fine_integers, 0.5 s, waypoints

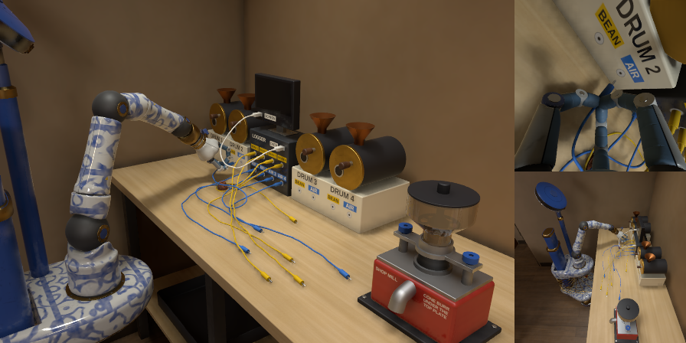R 627 228 46, 71 2 -70, 31 -91 28, 1, tips 0 -9 133, 5 3 131, -8 7 133. Base. Camera -171 -1165 599, 52 78 -34, 83 -56 -1
62743,22817,4634,27041,6098,11396,83,0,-916,13303,506,303,13098,-781,655,13349,0,0,0

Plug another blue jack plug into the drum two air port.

64289,23211,4985,27708,5621,10128,0,0,-314,12875,-3,4,12758,7,56,12737,8,-2,-1
